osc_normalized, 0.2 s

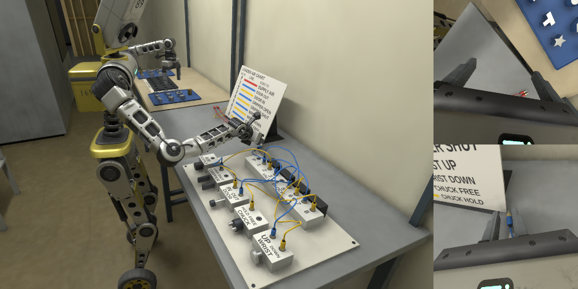R 628 -127 929, 65 48 -59, 59 -80 0, 24. L 260 440 1066, 0 0 -100, 64 77 0, 110. Base. Camera 261 -1129 1491, 15 86 -49, 99 -17 0

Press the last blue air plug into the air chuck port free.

[0.000, 0.000, 0.000, 0.000, 0.000, 0.000, 0.56, 0.000, 0.000, 0.000, 0.000, 0.000, 0.000, -1.00, 0.000, 0.000, 0.000]
